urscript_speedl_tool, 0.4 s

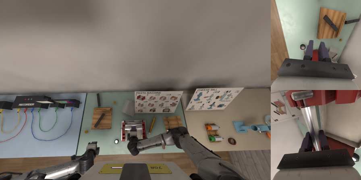R -15 871 -34, -2 74 67, 3 67 -74, 24. L -305 771 -139, -21 92 32, 5 -32 95, 18. Base. Head 0 69. Camera 1876, 0 93 36, 100 0 0

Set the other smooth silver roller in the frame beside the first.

speedl(in_tool([-0.001, 0.024, 0.026, 0.00, 0.00, 0.00]), a=5) # right
rq_move(255) # right
speedl(in_tool([0.000, 0.000, 0.000, 0.00, 0.00, 0.00]), a=5) # left
rq_move(205) # left
set_base([0.000, 0.000, 0.000])
set_head([0.00, 0.00])
